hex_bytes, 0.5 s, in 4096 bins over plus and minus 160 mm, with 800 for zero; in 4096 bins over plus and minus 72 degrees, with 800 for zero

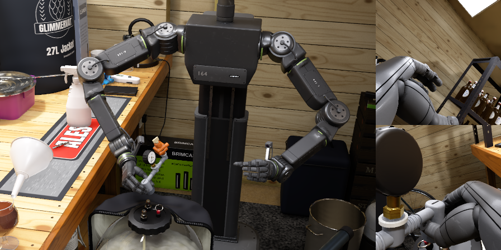R -98 886 1376, 77 48 -42, -41 -13 -90, 12, tips 29 30 102, 17 54 106, 6 54 103, -8 36 47, -18 35 43. L 185 744 1297, -95 -16 -25, -30 42 86, 48, tips 13 -9 104, 17 -70 105, 4 -70 105, -11 -70 102, -23 -72 92. Camera 1762, 2 43 90, 100 -3 0

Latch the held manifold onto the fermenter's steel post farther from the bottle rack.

7F58068017DE76C6EEFFF8127FD7F68008008007FA80F802800800800800800800800800800800800800662800800800800800800800800800800800800800800800
